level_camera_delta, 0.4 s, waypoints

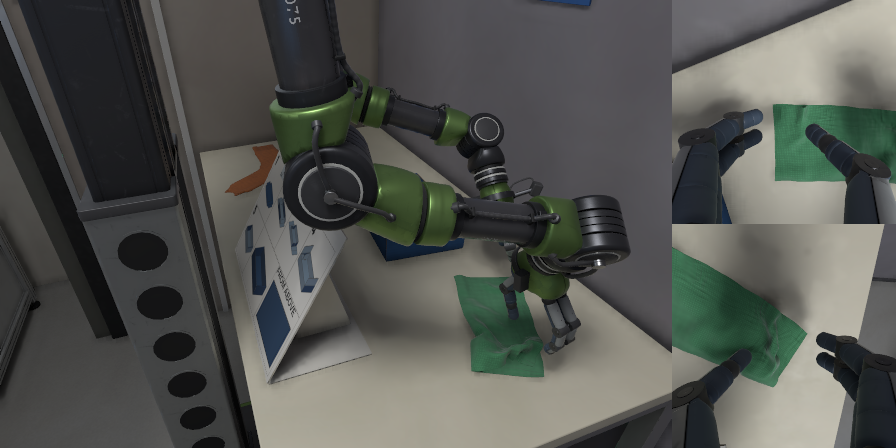R 309 542 524, 12 99 -2, 46 -7 -89, 67, tips 0 -43 145, 12 41 147, -12 41 147. L 339 531 737, 36 93 -5, -16 1 -99, 44, tips 0 31 146, 12 -30 147, -12 -30 147. Base. Camera 625, -2 53 85, 100 4 0

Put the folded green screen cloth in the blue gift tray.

R485535580505552513503t500498500i500502500m500502500 L446469587509489505501t500500500i500500500m500499500 B500500500
